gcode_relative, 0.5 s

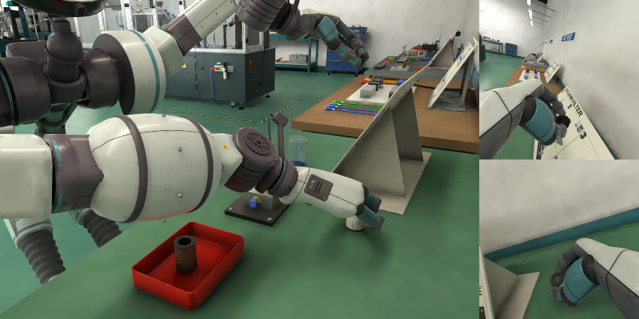R 764 248 45, 1 77 -64, 100 -1 0, 28, tips 21 34 153, 30 81 155, 6 82 154. L 635 456 300, 68 30 -67, 27 -95 -15, 15, tips 22 -39 153, 34 -76 155, 9 -73 154. Camera 1020 -345 393, -64 68 -37, 73 68 -2

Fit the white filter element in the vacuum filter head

T1 G91 G1 X-7.1 Y-1.7 Z81.0 A0.0 B0.0 C0.0 S10.9
T1 M100 (thumb) 0.4 5.6 -1.1
T1 M100 (index) 0.3 -4.5 -0.8
T1 M100 (middle) 0.0 -1.7 -0.2
T2 G91 G1 X0.1 Y-0.1 Z0.0 A0.0 B0.0 C0.0 S0.4
